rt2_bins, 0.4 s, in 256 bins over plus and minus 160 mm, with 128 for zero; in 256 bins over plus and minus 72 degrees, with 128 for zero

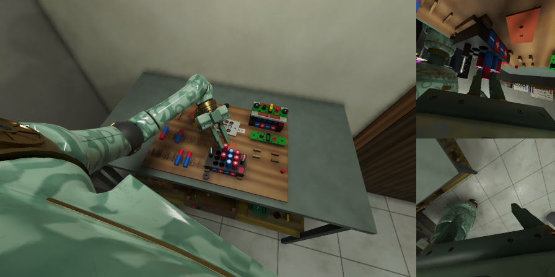R 356 -434 145, 0 0 -100, 0 -100 0, 110. L 430 172 102, -38 -74 -56, 89 -46 0, 17. Base. Head 32 55. Camera 118 39 608, 49 31 -82, 54 -84 0

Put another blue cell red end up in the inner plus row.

0 128 128 128 128 128 128 0 128 128 120 128 128 128 255 128 128 128 128 128
